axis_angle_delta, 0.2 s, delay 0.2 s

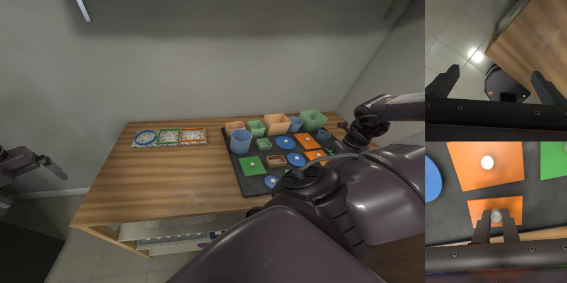R 42 -704 52, 0 0 -100, -62 -78 0, 16. L 587 180 184, 0 0 -100, 0 -100 0, 110. Base. Head -42 44. Camera 115 -59 554, 53 -48 -70, -67 -74 0

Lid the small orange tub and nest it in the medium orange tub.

right position: 7.0 5.8 4.2; rotation: 0.09 -0.05 0.99 2.4; gripper: 0.0
left position: 0.0 0.1 0.0; rotation: -0.85 -0.51 0.12 0.1
base: 0.0 0.0 0.0
head: 0.2 0.0
